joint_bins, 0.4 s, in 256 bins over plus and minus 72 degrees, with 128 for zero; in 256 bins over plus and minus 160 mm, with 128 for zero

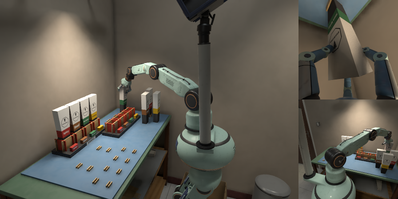R joints 35 63 35 9 35 -46, 708 -490 247, 57 -35 -74, 82 22 53, 60, tips 0 -50 146, 27 13 145, -30 14 145. Torso joints 303. Base. Camera -99 1114 693, 31 -91 -29, -95 -32 1

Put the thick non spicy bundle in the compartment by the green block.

129 126 128 124 136 128 72 128 133 127 125 125 128 133 125 127 128 128 128 128
